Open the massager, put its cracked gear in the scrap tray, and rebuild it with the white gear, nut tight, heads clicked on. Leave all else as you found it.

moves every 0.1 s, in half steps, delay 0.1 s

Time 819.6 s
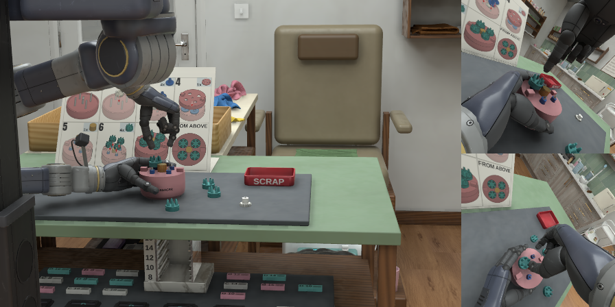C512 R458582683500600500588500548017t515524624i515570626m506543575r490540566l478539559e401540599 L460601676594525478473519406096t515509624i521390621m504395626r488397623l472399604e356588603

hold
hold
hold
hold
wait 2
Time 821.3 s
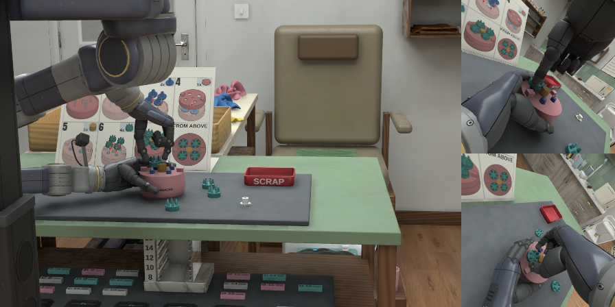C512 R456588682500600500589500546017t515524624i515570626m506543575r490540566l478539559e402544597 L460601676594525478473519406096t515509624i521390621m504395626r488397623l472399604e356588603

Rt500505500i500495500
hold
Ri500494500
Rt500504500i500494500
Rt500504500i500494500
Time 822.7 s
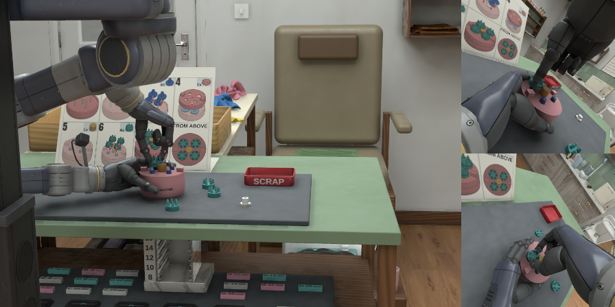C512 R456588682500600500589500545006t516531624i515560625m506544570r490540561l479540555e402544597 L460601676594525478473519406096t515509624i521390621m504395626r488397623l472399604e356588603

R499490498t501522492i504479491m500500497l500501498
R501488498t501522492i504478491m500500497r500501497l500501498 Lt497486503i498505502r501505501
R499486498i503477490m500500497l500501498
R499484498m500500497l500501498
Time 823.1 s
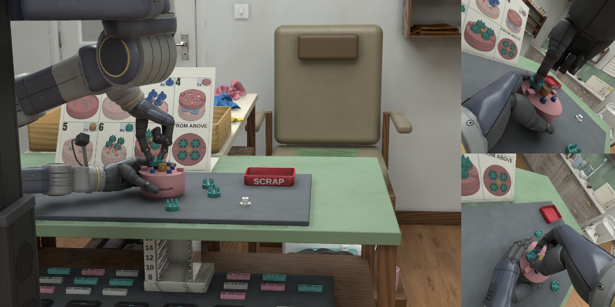C512 R456588682499600500589500545005t516532624i518561626m506544566r490540558l478541553e402544597 L460601676594525478473519406096t516510624i521389621m504395626r488398623l472399604e356588603

R499482498r500501499
R503486497t505513496i496484494m500501498r500501499l500501499e500488506
R504490499t507507498i494490496e499488504
Rt508507498r499501499
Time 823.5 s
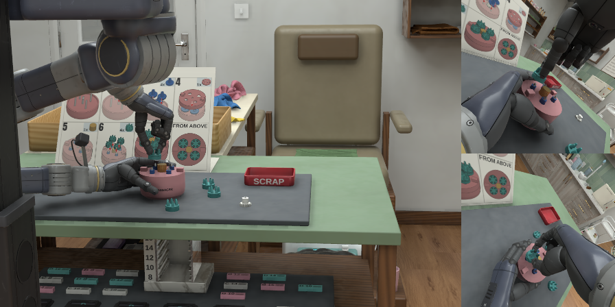C512 R456584682499600501589500546005t512533623i519560626m506544563r490541557l478542551e401542598 L460601676594525478473519406096t514511623i521389621m504395626r488397623l472399604e356588603

R501498498i500490497r499501499
Rt502510497i501491497
hold
R509496508500498500500
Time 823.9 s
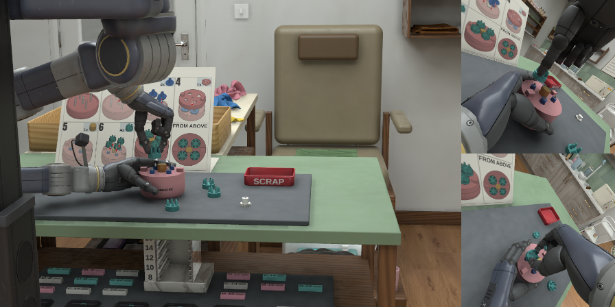C512 R456584682500600500589500546007t518531624i516560625m506545562r490542556l478542551e401541598 L460601676594525478473519406096t514511623i521389621m504395626r488397623l472399604e356588603

R523490522500494500500t501511497i502489496r500501500
R537490539500490500500t501511497 Lt500485503
R550496554500488500500t501512497i502488496
R555510559502490501500e542488558
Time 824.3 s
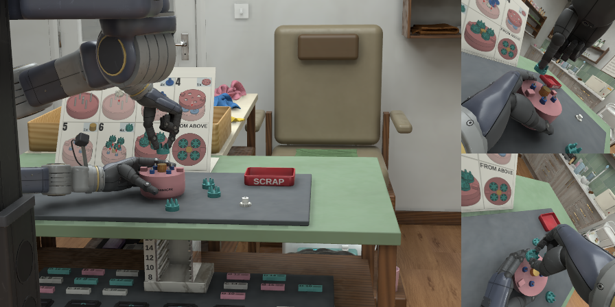C512 R462582689500600500586500550007t517531624i516560625m506545563r490543556l478542551e404540603 L460601676594525478473519406096t514510624i521389621m504395626r488397623l472399604e356588603

R553528557502490501500t501514496i502487496
R543548548502488499500t501517495i502484495
R536564535502490499500t501519494i503482493
R523570522502490501500t502521493i504479492
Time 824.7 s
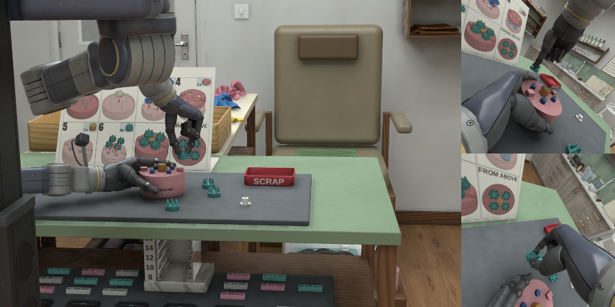C512 R472590701500600500582500557006t516532624i515560625m506545562r490543556l478542551e414540614 L460601676594525478473519406096t515510624i522389621m504395626r488397623l472399604e356588603

R511564509502490501500t502522492i504478490e520526504
R504550501502492499500e510518499
R502532499502496499500
R499520498
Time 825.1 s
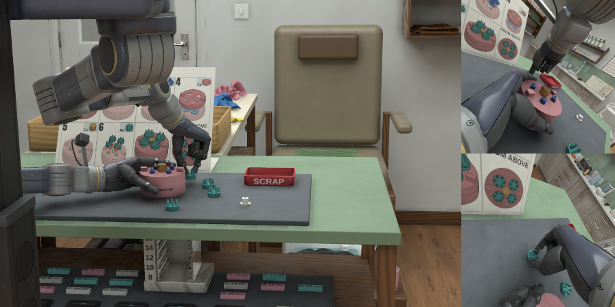C512 R474603703499600501578500562005t516532624i516560625m506545562r490543556l478542551e419545616 L460601676594525478473519406096t515510624i522389621m504395626r488397623l472399604e356588603

R499512498
Rt501511497i502489497
Rt500501500i500500501
R501502498t500499500i500502500
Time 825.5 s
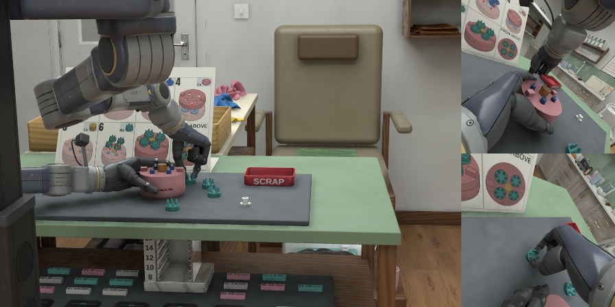C512 R474605704499600502578500562006t516531624i516560625m506545562r490543556l478542551e419547616 L460601676594525478473519406096t515510624i522389621m504395626r488397623l472399604e356588603

Rt500497500i499502499
Rt500496500i499503499
Rt500493500i500507500m500500502r500499502l500499501
Rt500493500i500509500m500497504r500500504l501498504
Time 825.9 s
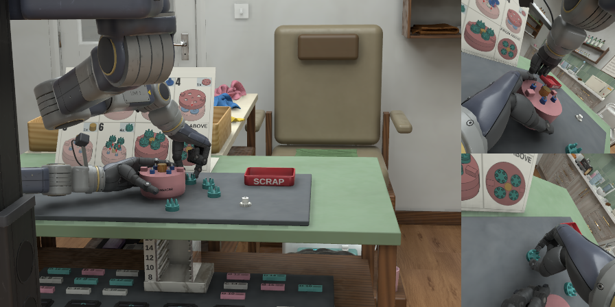C512 R474605703499600502578500562011t516528624i515564625m506545562r490543556l478542551e419547616 L460601676594525478473519406096t515510624i522389621m504395626r488397623l472399604e356588603

Rt500496500i500506500m500499507r500499504l500499503
Rm500500506r500497504l501498505
Rm500500506r500498504l500500503
Rm500500505r500498504l500500503
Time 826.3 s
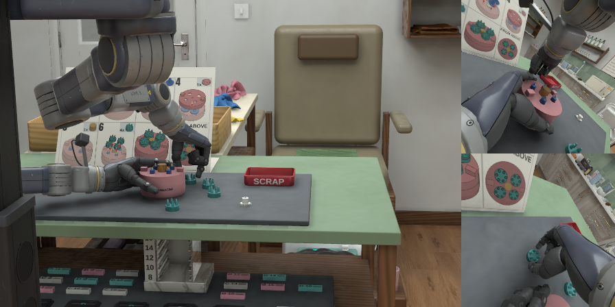C512 R474605703499600502578500562020t516523624i515571625m506544569r490541561l478540556e419547616 L460601676594525478473519406096t515510624i522389621m504395626r488397623l472399604e356588603

Rr500500502l500500502
Rr500500502
Rr500500502
Rl501500501
R499488498m500500501
R499470498
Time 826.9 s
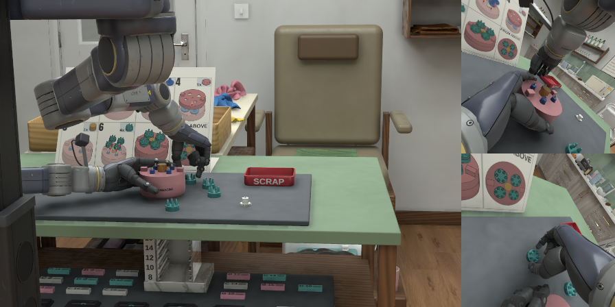C512 R474605703499600502578500562019t516523624i515571625m506543574r490540565l478540558e419547616 L460601676594525478473519406096t515510624i522389621m504395626r488397623l472399604e356588603

R499462498500508500500t500501500l500499501
R499464496500520500500t500507499i501494499m500500499r500501499l500499500
R498464492498530501500t500503500i500498500m500501500r500501500l500499501
R496460487498534501500t500505499i500496499l501500500
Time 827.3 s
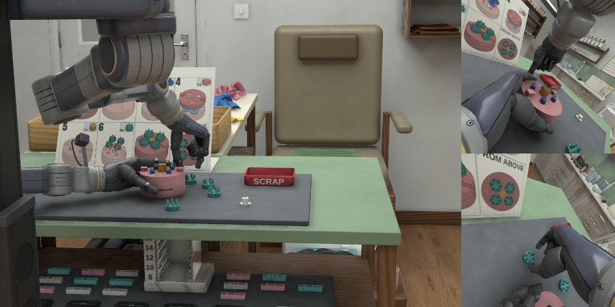C512 R474598703499600502582500557017t516524624i515570625m507543574r490540566l479539559e418545616 L460601676594525478473519406096t515510624i522389621m504395626r488397623l472399604e356588603

R492460479500534500500t501513497i501489498m500500498r500500498l500501498
R485462471500534500500t500501500i500500501m499500500r500500501l500501500e487482498
R484466467500534500500t500507499i501493499m500500499r500500499l500500499e486482496
R483472463498534501500t499492502i499506502m500500502r500500502l500500501e488486493
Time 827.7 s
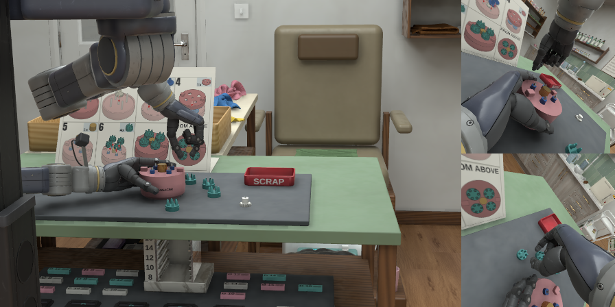C512 R472590699499600502594500533003t516534622i516562624m506543573r490540565l479540558e416541616 L460601676594525478473519406096t515510624i522389621m504395626r488397623l472399604e356588603

R482478460498534501500m500500501r500500501l500499501
R481480458498534501500
R479484458498534499500
R479490456498534501500
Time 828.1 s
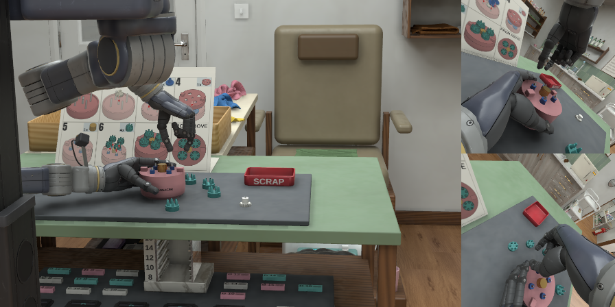C512 R468585691500600501600500508013t515527624i515567626m506544574r490540566l478539560e413539614 L460601676594525478473519406096t515510624i522389621m504395626r488397623l472399604e356588603

R479496456498534501500
R479500458498534501500
R483506463498532501500e495492497
R486512469498532501500
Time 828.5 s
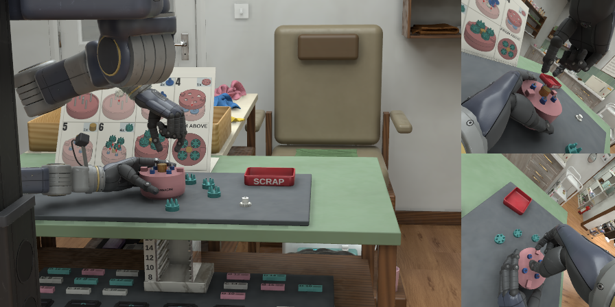C512 R463583682500600501598500482014t515526624i515567626m506544574r490540566l478539560e411539611 L460601676594525478473519406096t515510624i522389621m504395626r488397623l472399604e356588603

R489514478498534501500
R496514487500534500500
R500512494500526500500
hold
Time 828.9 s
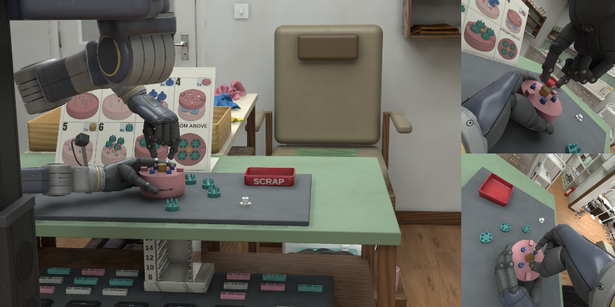C512 R460586677501600500590500457014t515526624i515567626m506544574r490540566l478539560e412539613 L460601676594525478473519406096t515510624i522389621m504395626r488398623l472399604e356588603

hold
hold
R499510498499500502500
R497520497
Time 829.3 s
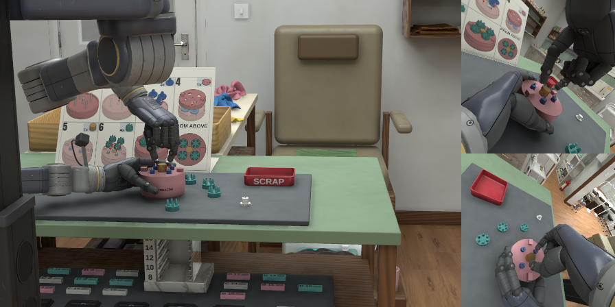C512 R460587677500600500588499453014t515526624i515567626m506544574r490540566l478539560e413538614 L460601676594525478473519406096t515510624i522389621m504395626r488397623l472399604e356588603

R499522496
R499516498
R502508499
hold
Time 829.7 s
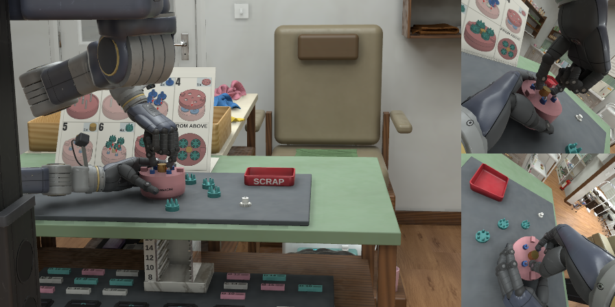C512 R460591677500600499588500453014t515526624i515567626m506544574r490540566l478539560e414540614 L460601676594525478473519406096t515510624i522389621m504395626r488398623l472399604e356588603

hold
Rt500505500i500495500
Ri500494500
Rt500505500i500494500
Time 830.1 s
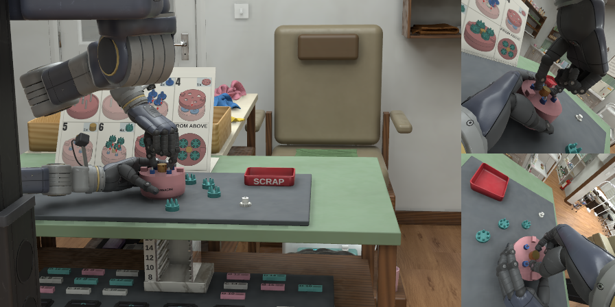C512 R460592677500600499588500453013t515527624i515567626m506544574r490540566l478539560e414540614 L460601676594525478473519406096t515510624i522389621m504395626r488398623l472399604e356588603

Rt500505500i501493500
Rt501509497i502489496m500500499r500500499l501500499
Rt502519493i503479492m500500497r500500497l501500497
R499500498500494500500t503528488i505472486
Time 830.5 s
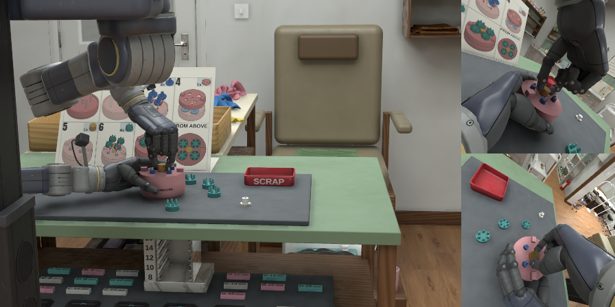C512 R460591677500600499588500453007t515531625i516562626m506544574r490540566l479539559e414540614 L460601676594525478473519406096t515510624i522389621m504395626r488398623l472399604e356588603

R499500498501458502500i505473488m500500497r500500497e472510469
R499498498501418502500m500500497r500500497l501501497
R497498497500400500500i505473488m500500497e450532423
R498498499502396499500m500500497r500500497
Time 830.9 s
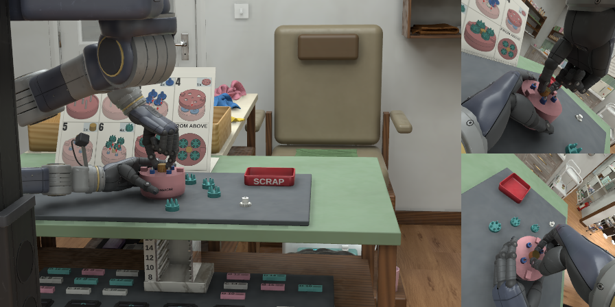C512 R460592677499600499600501492005t516532624i515561625m506544570r490540562l479539556e408543607 L460601676594525478473519406096t515510624i522389621m504395626r488398623l472399604e356588603

R499498498502400499500m500500497r500500497l500500498
R499498498502406499500e479506458
R499498498502410499500t502526490i505472487m500500497r500501497l500500498e491506476
R499498498502414501500
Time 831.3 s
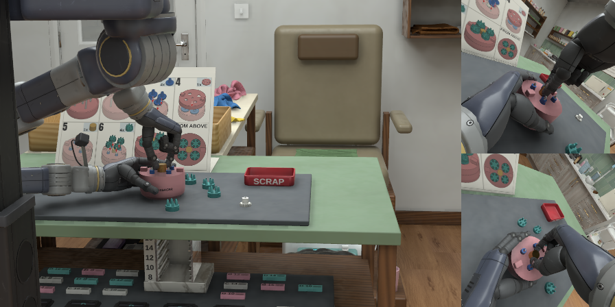C512 R460592677499600499580502560005t516533624i516561626m506544567r490540559l479540553e401547594 L460601676594525478473519406096t515510624i522390622m504395626r488398623l472399604e356588603

R499498498501416502500m500500497l500501498
R499498498501416502500
R499498498502412501500m500501498r499501499
R501498498502406501500
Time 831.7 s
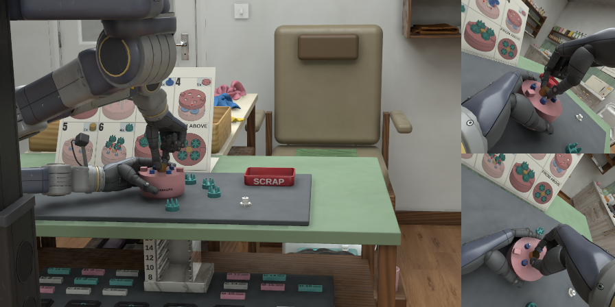C512 R460592677499600498528502596005t516532624i515561626m506544564r490541557l479541551e403549595 L460601676594525478473519406096t515510623i522390622m504396626r488398623l472399604e356588603

R501498498501400502500l500501500e557516566
R501500498501396502500r500501499
R499500498501396502500e576504573
R501498498501396502500
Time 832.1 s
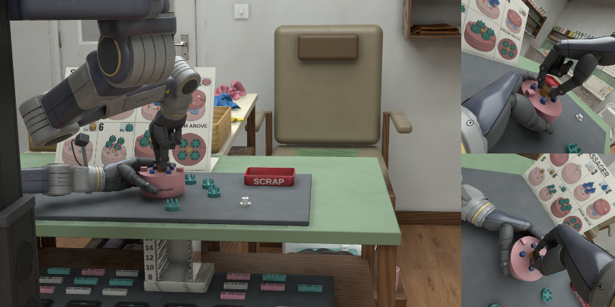C512 R460592677500600499455501589006t516532624i515561625m506545563r490542556l478541551e415553608 L460601676594525478473519406096t515510623i522390622m504395626r488398623l472399604e356588603

R501498498499396504500e583496563
R501500496499404502500
R501500496501412502500e564488541
R503502495501414502500e541444546
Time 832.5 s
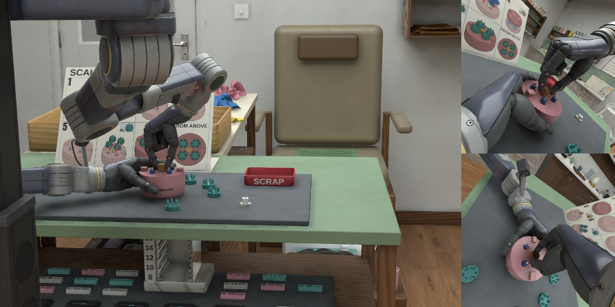C512 R460592677500600499406501534006t516532624i515561625m506545563r490542556l478542551e431553620 L460601676594525478473519406096t515510623i522390622m504396626r488398623l472399604e356588603

R501500498501408502500e529400554
R501498498501416502500t501517495i503483494e527408542
R501498498500452500500t500503499i500497499
R501498498t500499500i500501500
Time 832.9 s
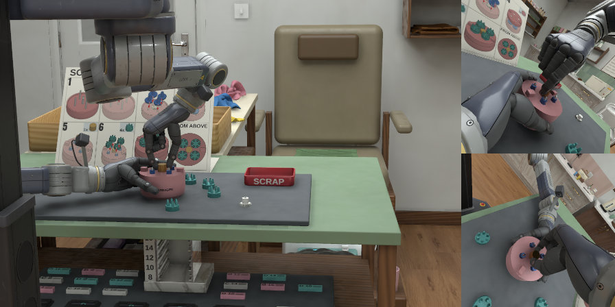C512 R460591677499600499404499473007t515531624i515561625m506545563r490542556l478542551e438537630 L460601676594525478473519406096t515510623i522390622m504396626r488398623l472399604e356588603

Rt500498500i499502500
Rt500497500i500503500
Rt500496500i500504500m500500502r500499501l500499501 Lt500485503i496505501
Rm500501504r500497503l500499504
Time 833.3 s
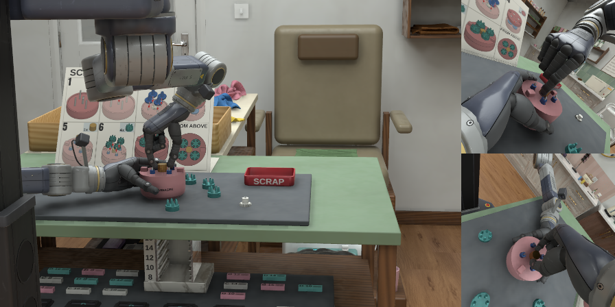C512 R460591677499600499404499472011t515529624i515565626m506545563r490542556l478542551e439537630 L460601676594525478473519406096t515510624i522390622m504396626r488398623l472399604e356588603

Rm500500505r500498506l500499503
Rm500499508l501498506
Rl500500503
Rm500500503r500500502l500500503
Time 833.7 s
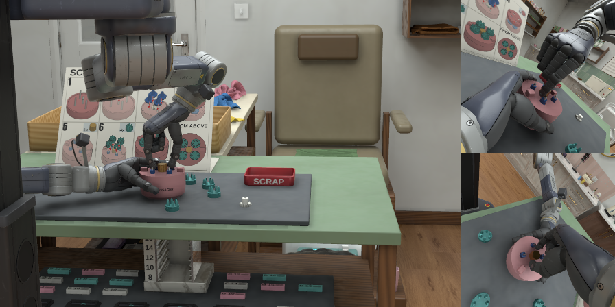C512 R460591677499600499404499472015t515526624i515568626m507544570r490540562l478539556e439537630 L460601676594525478473519406096t515510624i521390621m504395626r488398623l472399604e356588603

Rm500500502r500500502l500500502
Rr500500502l501499502
Rr500500502l501500501
Rm500500502r500500502l501500501
R499496498500504500500
R500492500502516499500e492488500
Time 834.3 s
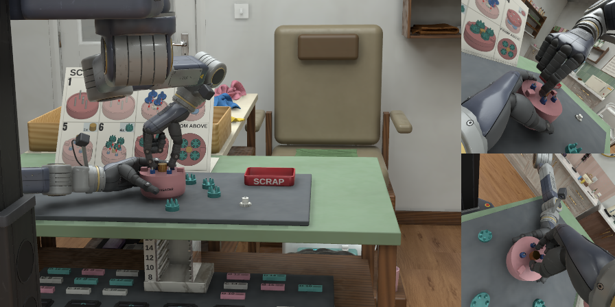C512 R460591677499600499404499472015t515526624i515568626m507544573r490540565l479539559e439537630 L460601676594526478473519406096t515510624i521390621m504395626r488398623l472399604e356588603

R500490500502540499500e478484496
R500492500500574500500e461486487
R500496500500596500500e443486477
R499498498500604500500
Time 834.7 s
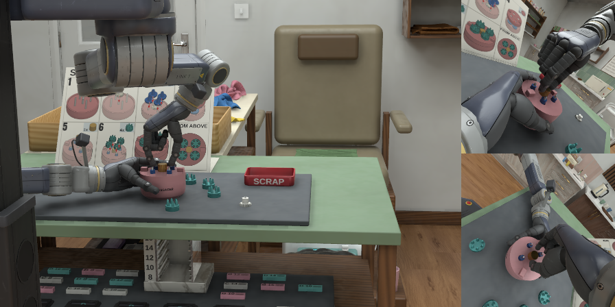C512 R460590677499600499400499503015t515526624i515568626m507544574r490540566l479539560e433534629 L460601676594526478473519406096t515510624i521390621m504395626r488398623l472399604e356588603

R499498496499606498500e425482460 Lt498485503i498504502
R499498498499608498500
R499500498500608500500e422482442
R499500498500606500500
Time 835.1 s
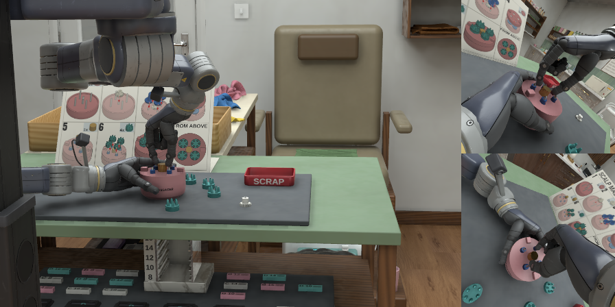C512 R460590677499600499434500575015t515526624i515568626m507544574r490540566l479539560e417530620 L460601676594526478473520406096t515510624i521389621m504395626r488398623l472399604e356588603

R499498498499602498500e426480426
R500498500499594498500
R500498500499586498500e457460448
R500498500499576496500
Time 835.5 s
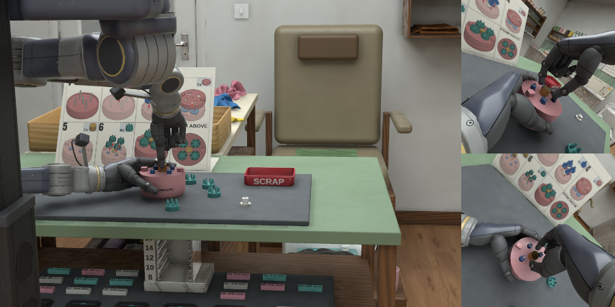C512 R460590677498600499505501600015t515526624i515567626m507544574r490540566l479539560e403526605 L460601676594525478473519406096t515510624i521389621m504395626r488398623l472399604e356588603

R498498501499566498500
R499498502499562498500
R499498502499562498500
R499500502499566498500
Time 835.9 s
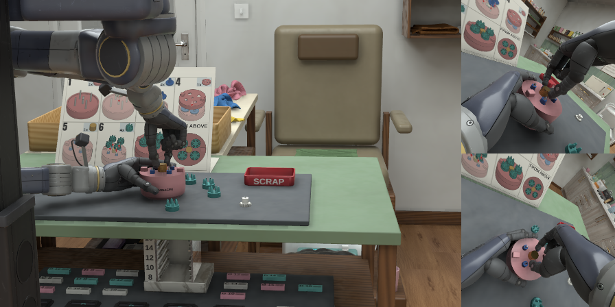C512 R460590677499600499555502583015t515526624i515567626m507544574r490540566l479539560e397521598 L460601676594525478473519406096t515510624i521389621m504395626r488398623l472399604e356588603

R500500500500568500500e503572491
R502498499500572500500e518590503
R502500499500584500500
R501502498500596500500
